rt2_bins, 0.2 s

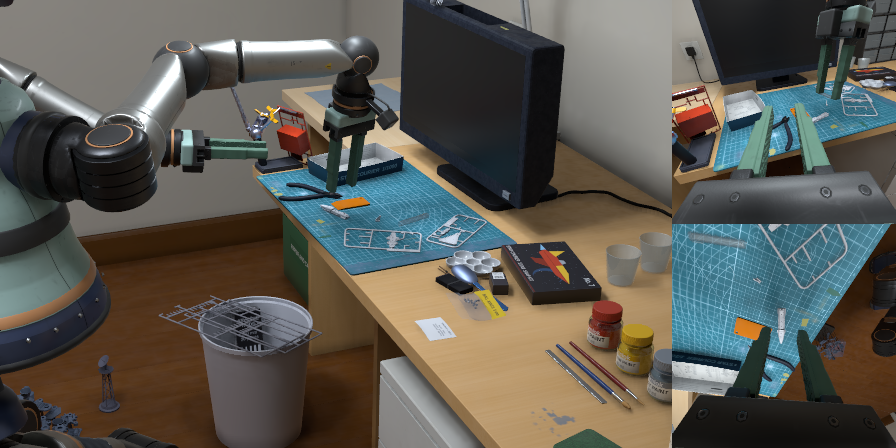R 533 -346 72, 7 15 -99, -89 45 0, 33. L 542 -186 101, 53 -84 -8, -85 -53 0, 26. Camera -1091 -1053 780, 84 37 -41, 41 -91 0

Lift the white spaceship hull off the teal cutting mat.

0 136 133 124 128 127 138 149 133 125 125 119 123 146 171
